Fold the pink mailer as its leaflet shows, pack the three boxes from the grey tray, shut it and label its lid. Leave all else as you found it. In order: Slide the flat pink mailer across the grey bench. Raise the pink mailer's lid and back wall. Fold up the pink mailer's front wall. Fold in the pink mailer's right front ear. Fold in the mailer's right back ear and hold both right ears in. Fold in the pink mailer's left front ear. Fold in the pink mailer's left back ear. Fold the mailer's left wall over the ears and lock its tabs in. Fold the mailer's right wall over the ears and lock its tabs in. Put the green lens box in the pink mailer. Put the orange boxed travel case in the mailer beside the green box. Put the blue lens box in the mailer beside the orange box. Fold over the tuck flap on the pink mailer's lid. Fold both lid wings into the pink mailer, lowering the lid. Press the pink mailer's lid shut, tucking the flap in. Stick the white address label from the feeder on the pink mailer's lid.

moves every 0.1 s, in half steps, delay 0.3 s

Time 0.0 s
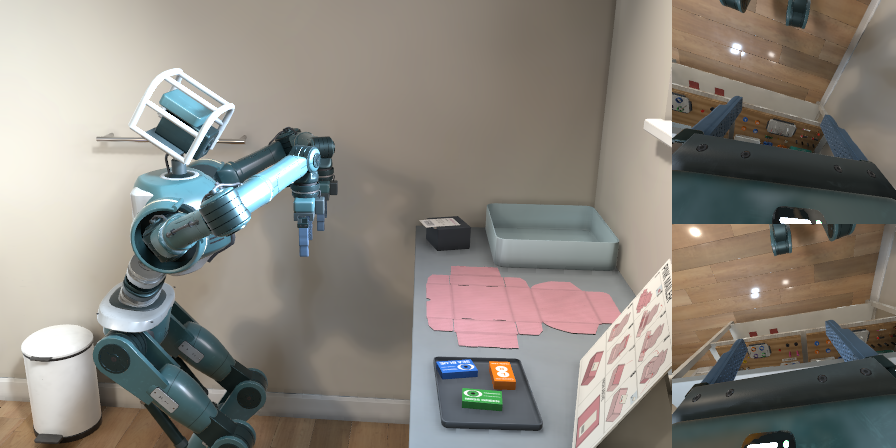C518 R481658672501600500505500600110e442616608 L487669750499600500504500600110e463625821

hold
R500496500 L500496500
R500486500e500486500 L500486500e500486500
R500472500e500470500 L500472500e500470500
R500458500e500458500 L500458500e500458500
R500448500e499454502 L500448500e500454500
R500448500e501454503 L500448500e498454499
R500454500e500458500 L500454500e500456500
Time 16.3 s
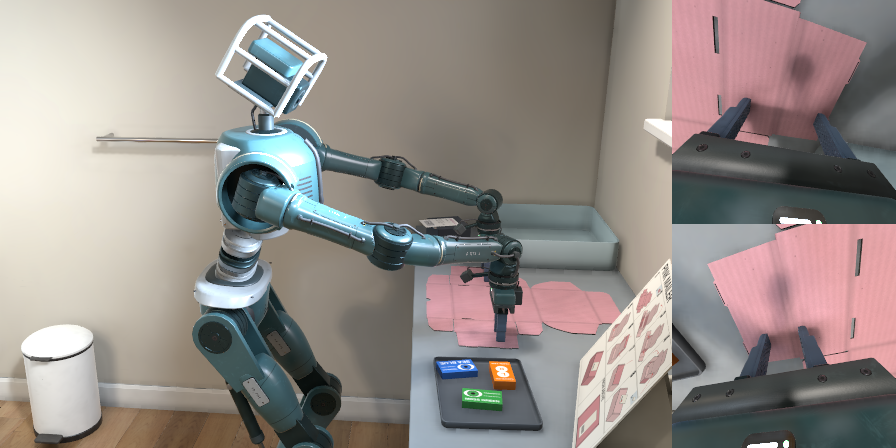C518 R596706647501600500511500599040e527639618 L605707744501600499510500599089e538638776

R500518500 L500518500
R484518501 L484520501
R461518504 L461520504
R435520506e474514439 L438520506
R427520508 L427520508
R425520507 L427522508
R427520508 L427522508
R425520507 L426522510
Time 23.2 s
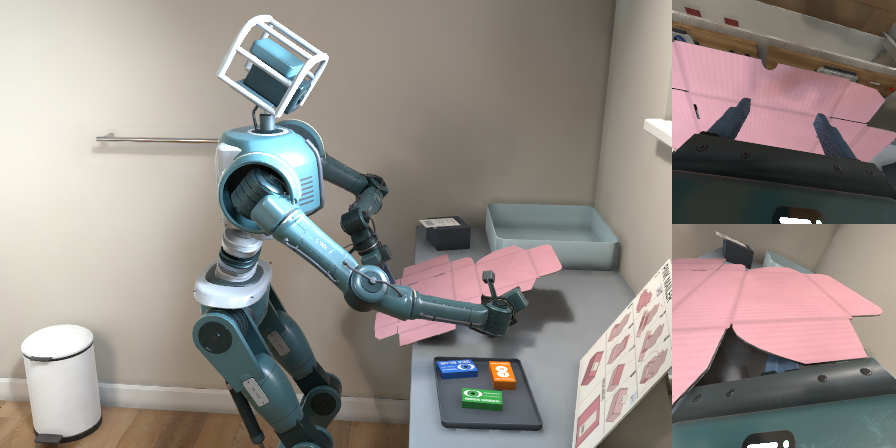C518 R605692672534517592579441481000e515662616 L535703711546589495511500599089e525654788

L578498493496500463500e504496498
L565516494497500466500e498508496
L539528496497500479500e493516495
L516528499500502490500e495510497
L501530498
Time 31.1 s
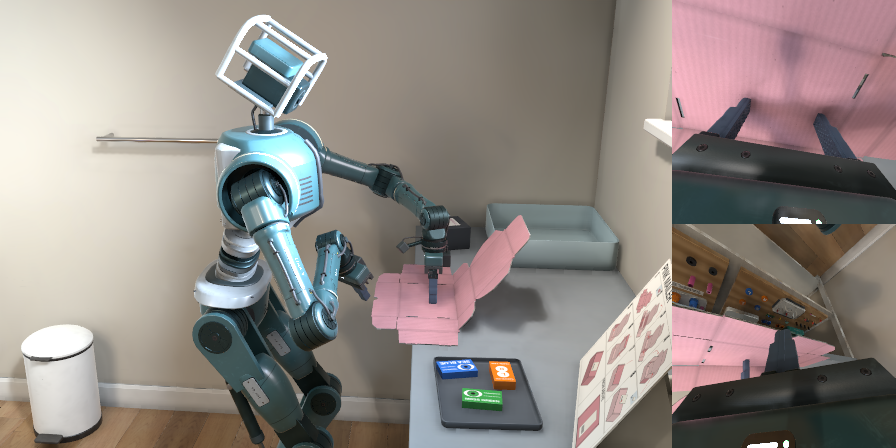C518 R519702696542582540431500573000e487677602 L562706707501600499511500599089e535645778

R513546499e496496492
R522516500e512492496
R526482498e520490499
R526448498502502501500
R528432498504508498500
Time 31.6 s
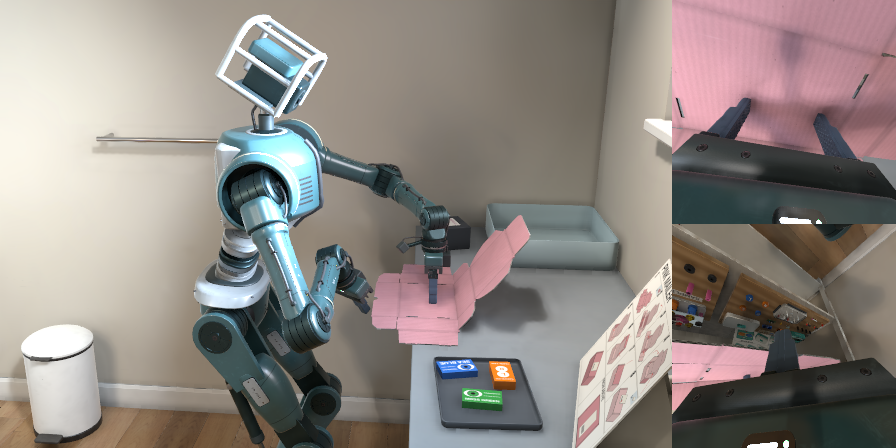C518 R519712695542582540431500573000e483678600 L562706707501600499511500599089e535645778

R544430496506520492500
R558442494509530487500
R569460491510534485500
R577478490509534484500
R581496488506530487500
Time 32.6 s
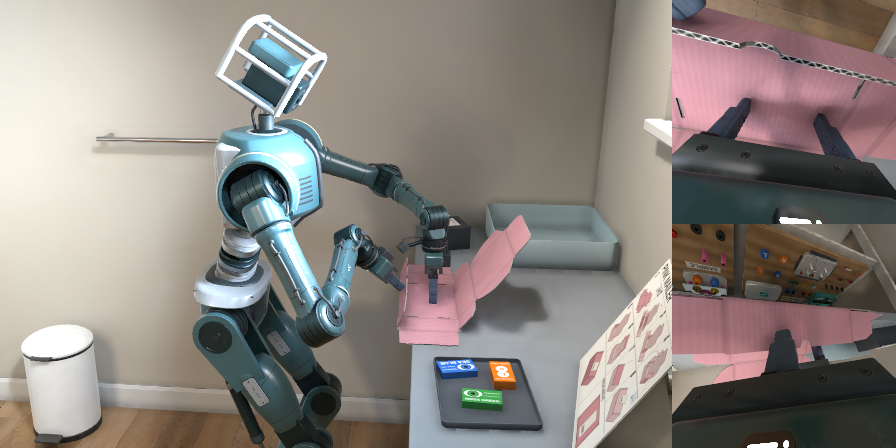C518 R543695693563571530457499590000e490678606 L562706707501600499511500599089e535645778

hold
hold
R477490499499500502500
R447480503498494503500
R431486506494482508500
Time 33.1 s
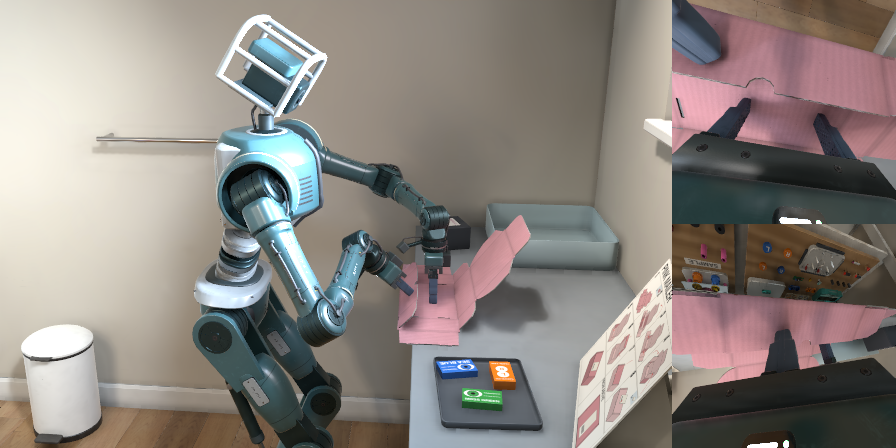C518 R547697692564571530459499591000e491677606 L562706707501600499511500599089e535645778

R432500507492474512500
R447512503495476514500
R462518496504486515500e489490470
R478516483514502515500
R487512469524514514500
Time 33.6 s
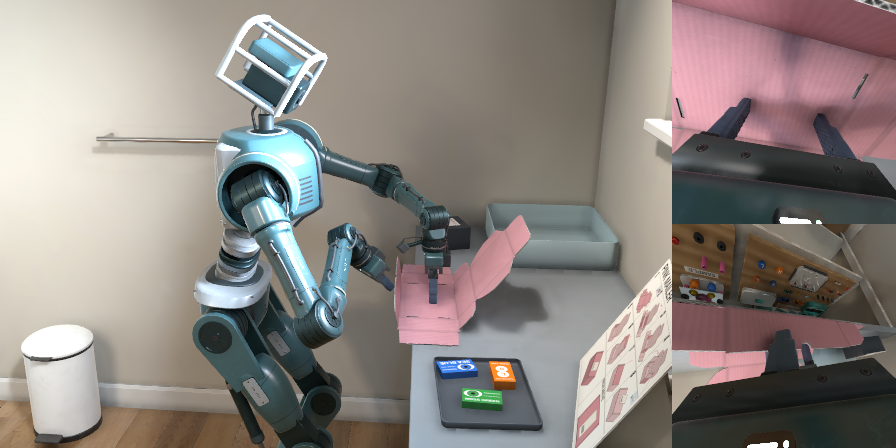C518 R533695693556575535447500585000e489677604 L562706707501600499511500599089e535645778

R493508461529520515500
R494508459529520515500
R496508461528518516500
R497508462526514518500
R499510466524510521500
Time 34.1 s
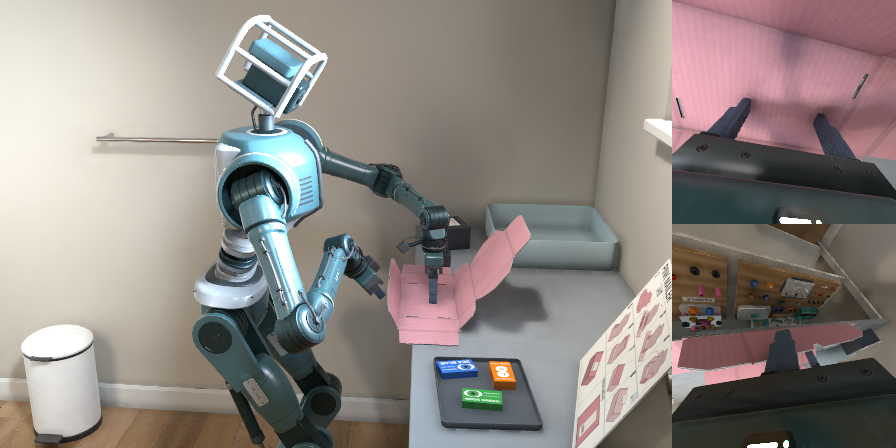C518 R528698687550574545454478586000e480675594 L562706707501600499511501599089e535645778

R499512470522504527500
R499510473519500532500
R501508474516498533500
R503508475512498535500
R502508472510500538500
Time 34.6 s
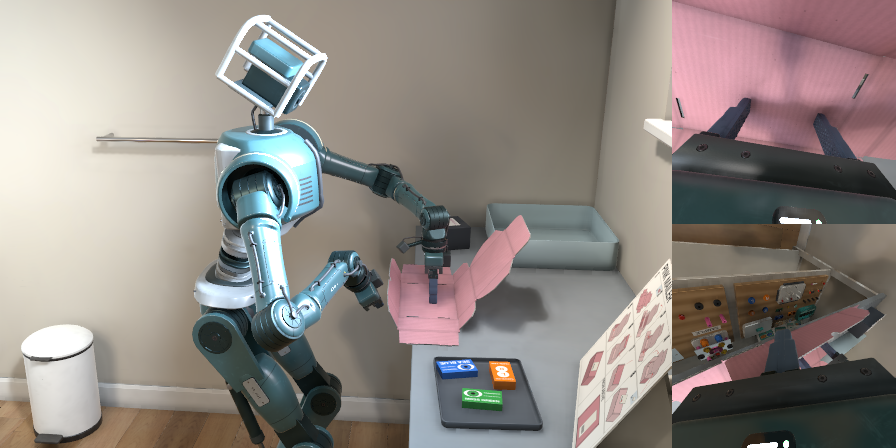C518 R527700677540572557469452582000e470666581 L562706707501600499511500599089e535645778

R500508468506502538500
R498508467503502538500
R499508466503502538500
R500506468501502537500
R499502480500500524500
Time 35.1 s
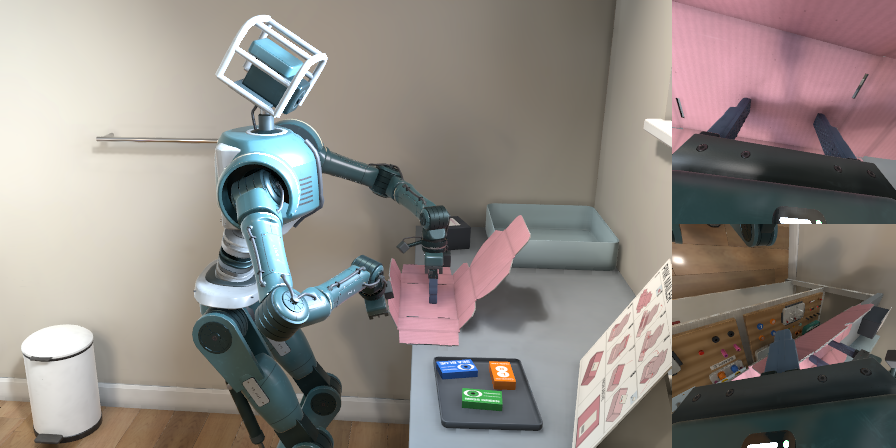C518 R526701670517575564487438577000e473657574 L562706707501600499511500599089e535645778

hold
hold
hold
hold
R534506492e518500505
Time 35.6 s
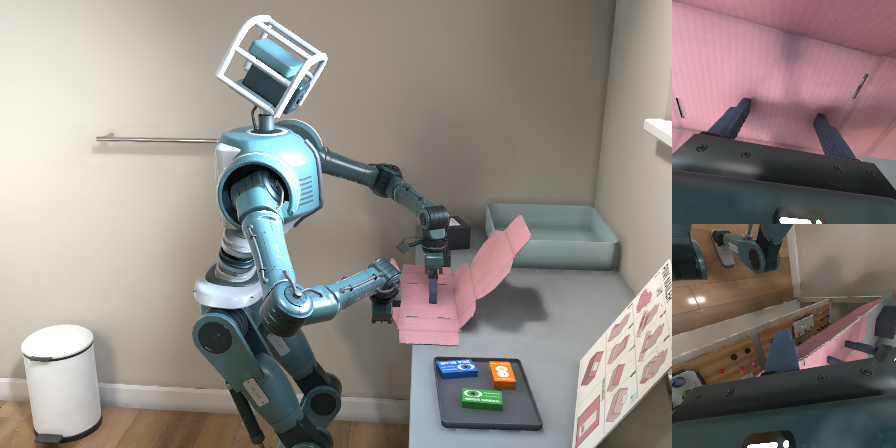C518 R526702664501576565501435576000e475654573 L562706707501600499511500599089e535645778

R565508486e534504514
R582498493
R578486507
R570480526
R559482545
R542488563
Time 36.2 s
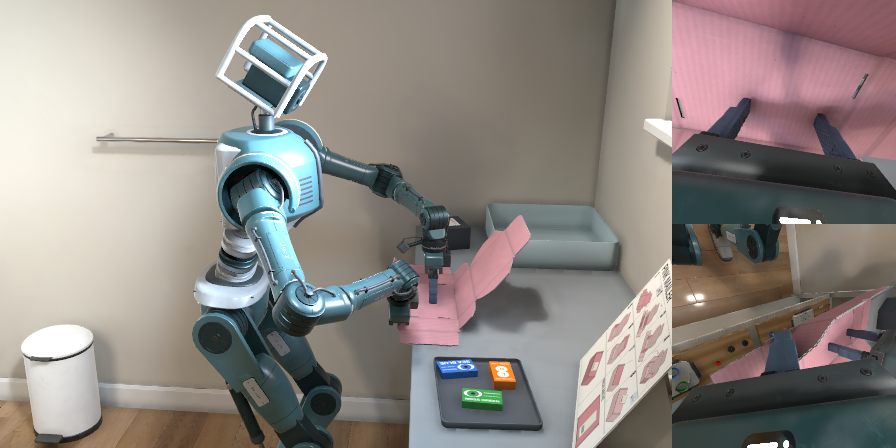C518 R538702663501576565501435576000e481655576 L562706707501600499511500599089e535645778

R523496572
R498506574
R481514567
R472516551
R475516534
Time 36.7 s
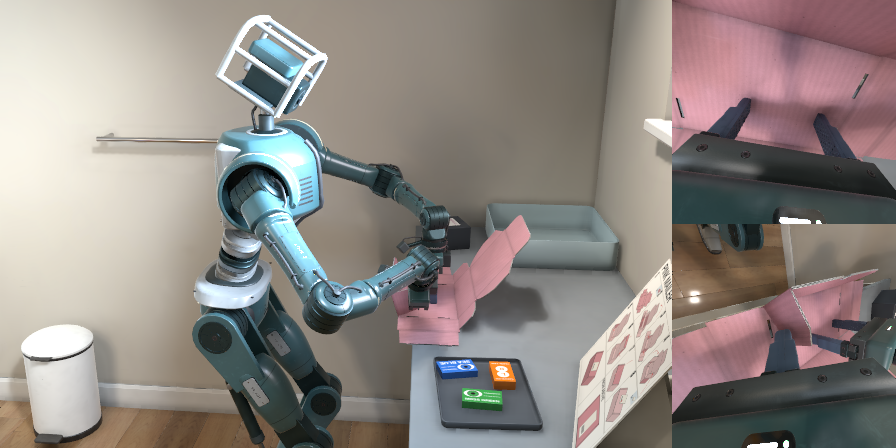C518 R548698677501576564501436576000e495660587 L562706707501600499511500599089e535645778

R484510516
R499504502
R526490476
R549482453
R557486437500506500500
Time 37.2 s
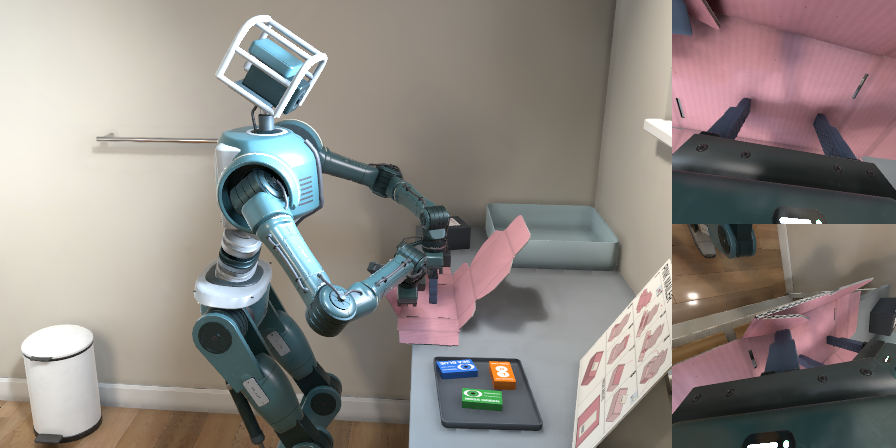C518 R543701687501576565501435576000e496664592 L562706707501600499511500599089e535645778

R555498431497512501500
R548510419492516502500
R543516408487516501500
R542516403484508501500e494470474
R544510404484500501500
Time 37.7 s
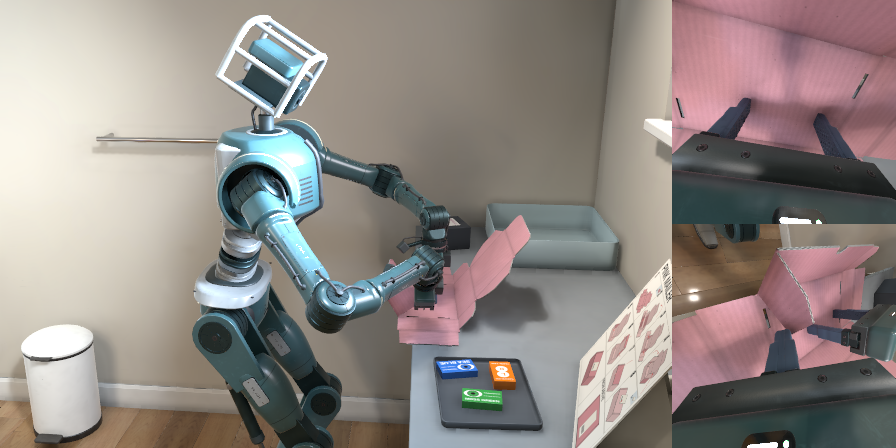C518 R554698673505577564506436577000e496660588 L562706707501600499511500599089e535645778

R559506417486504503500
R575506437489514502500
R588506463494514501500
R593506484
R589504501503502499500
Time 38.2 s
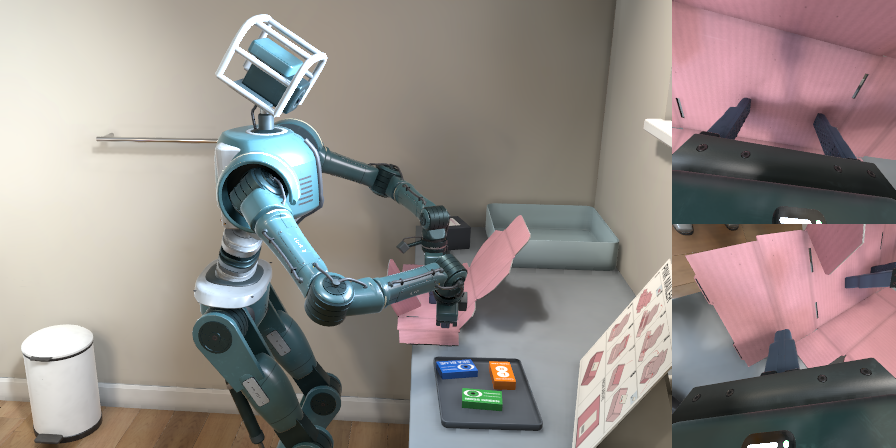C518 R566701649508584553512446583000e496654583 L562706707501600499511500599089e535645778

R576504513506500499500
R549506534515500496500
R525506551521500495500
R509506540517502497500
hold
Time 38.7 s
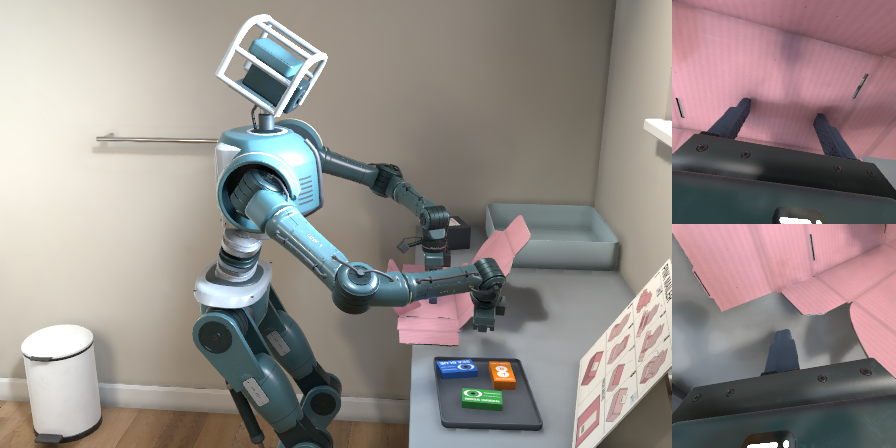C518 R587702648510583555516445582000e509652594 L562706707501600499511500599089e535645778

hold
hold
R470506511509500497500
R439508521518500495500e445528457
R424502526516498499500
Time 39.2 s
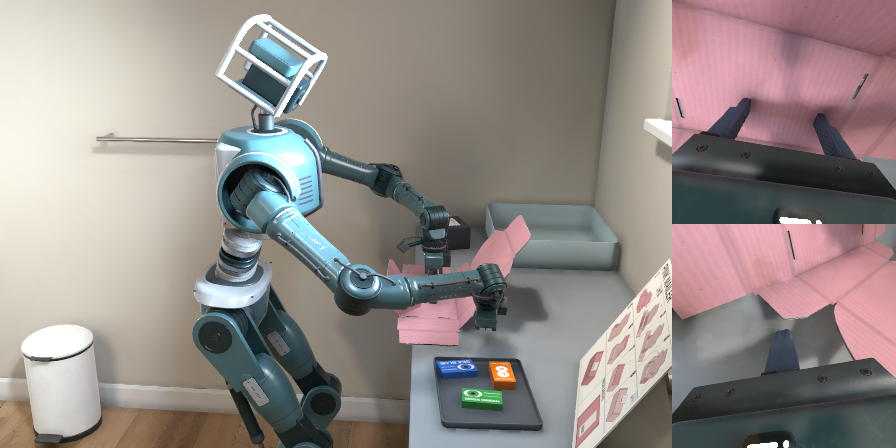C518 R588702654512577562515437576000e510655598 L562706707501600499511500599089e535645778

R432488529510498500500
R436484544
R449478557
R468480575
R493490578
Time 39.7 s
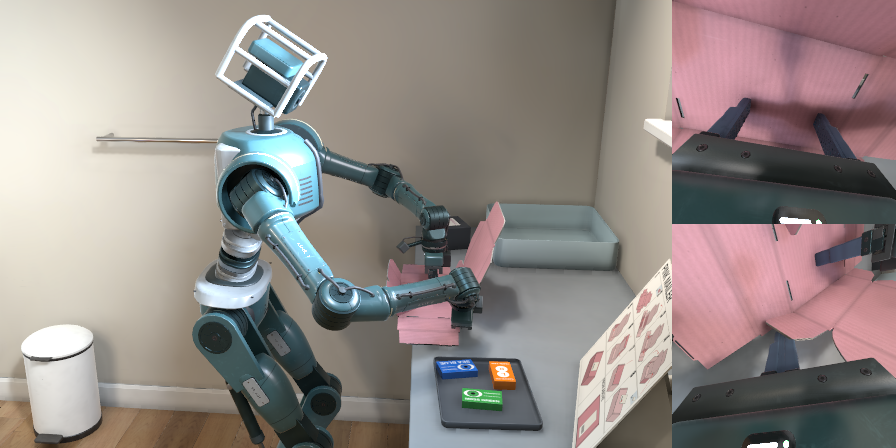C518 R574700658515570570513429569000e499659590 L562706707501600499511500599089e535645778

R513502577
R527514570
R531520553
R531522533
R521516515
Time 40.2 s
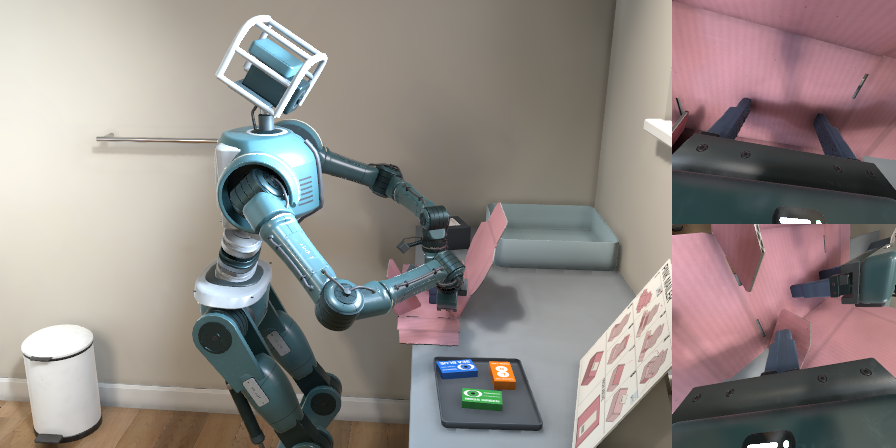C518 R570697677514570570513429569000e500661593 L562706707501600499511500599089e535645778

hold
hold
R503502499
hold
hold
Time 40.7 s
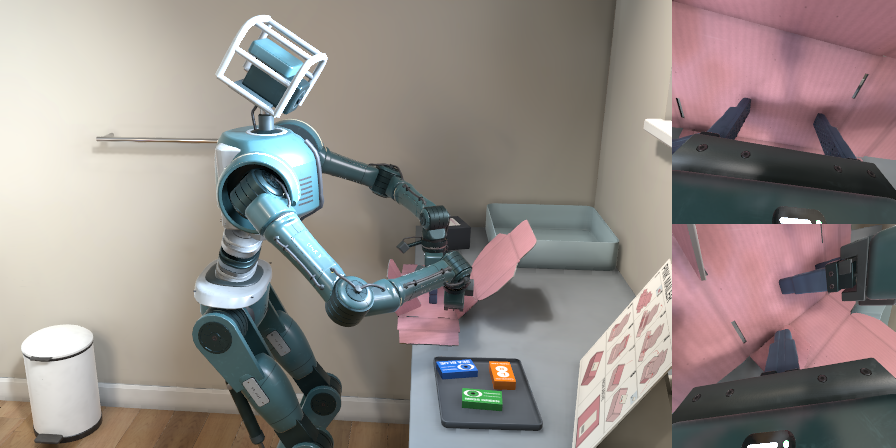C518 R575700683514570570513429569000e506663601 L562706707501600499511500599089e535645778

R493480478
R485456458
R497442444e490468454
R511442449500498500510
R504450462493490493507
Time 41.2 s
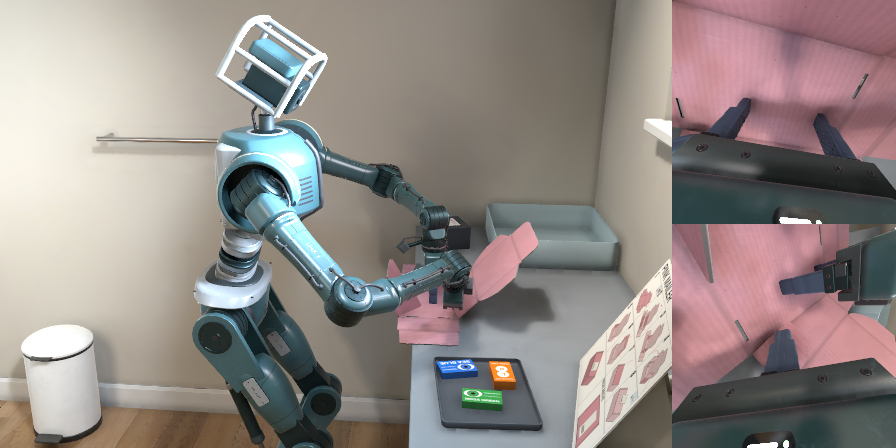C518 R573697680514570570513429569000e505662600 L562706707501600499511500599089e535645778

R484460477487480484514
R467468487477464470500
R461476490471450461519
R470482494469444464500
R483490496470446472515
